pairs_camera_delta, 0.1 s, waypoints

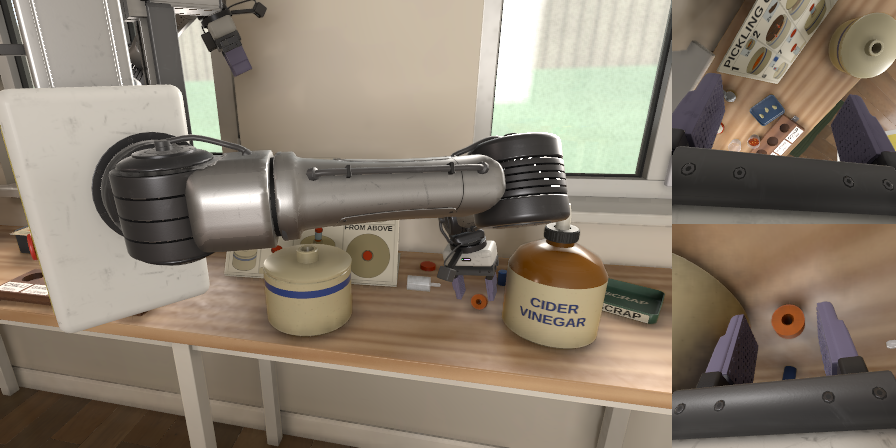R 289 138 849, 25 92 31, -83 4 55, 53. L -219 -359 945, 39 83 39, 26 31 -91, 94. Base. Camera 466, -3 -94 -33

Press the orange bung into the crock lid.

R: position x=+3 y=+12 z=+3 rotation rx=-0.1 ry=+0.6 rz=+0.5 grip=-3 | L: position x=-1 y=+0 z=+0 | base forward=+0 left=+0 turn_left=+0.0
